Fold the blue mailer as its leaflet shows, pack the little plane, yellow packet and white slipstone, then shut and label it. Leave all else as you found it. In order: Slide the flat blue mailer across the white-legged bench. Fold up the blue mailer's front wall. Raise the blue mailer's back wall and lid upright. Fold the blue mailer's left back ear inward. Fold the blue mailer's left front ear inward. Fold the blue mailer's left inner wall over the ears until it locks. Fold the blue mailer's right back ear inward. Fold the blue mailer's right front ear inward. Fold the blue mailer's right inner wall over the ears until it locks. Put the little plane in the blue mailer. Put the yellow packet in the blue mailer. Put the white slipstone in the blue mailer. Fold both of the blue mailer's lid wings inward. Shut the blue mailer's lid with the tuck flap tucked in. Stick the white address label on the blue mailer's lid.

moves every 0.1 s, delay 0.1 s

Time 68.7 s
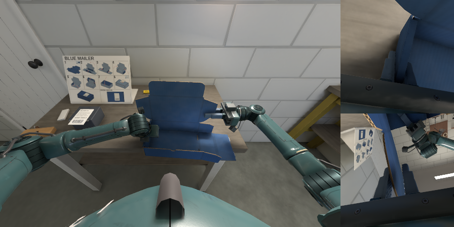C542 R540594349400504501498496400020e605590274 L473628345501588547600500496010e403577291 E500543

R538506503515495495500e505487509
R519512505525492491500e497490516
R505516506530490489500
R502516506532490489500
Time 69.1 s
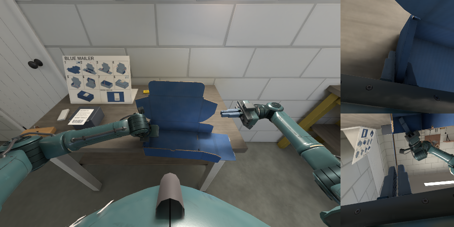C542 R557596350401511497505517401000e608584277 L473627345501588547600500496010e403577291 E500543

R501516506532490489500
R501516506531491488500
R501516507531491488500
R502516506531490489500
